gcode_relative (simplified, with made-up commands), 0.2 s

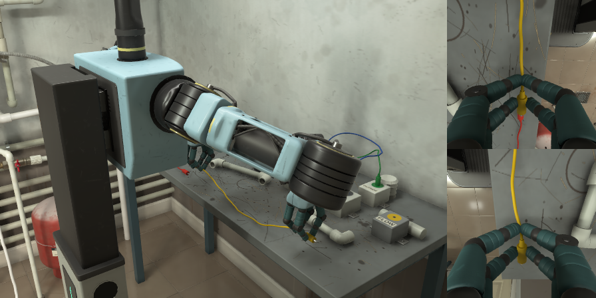R 343 -271 918, 1 0 -100, 100 2 1, 0, tips 19 -8 128, 19 6 128, -19 12 130, -19 -11 130. L 340 215 917, 0 0 -100, -100 -1 0, 0, tips 19 6 128, 19 -5 128, -19 -11 130, -19 12 130. Base. Camera -327 -917 1511, 52 77 -38, 82 -57 -2

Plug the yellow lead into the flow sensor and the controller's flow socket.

T1 G91 G1 X0.2 Y0.2 Z1.7
T2 G91 G1 X0.1 Y-1.2 Z0.7
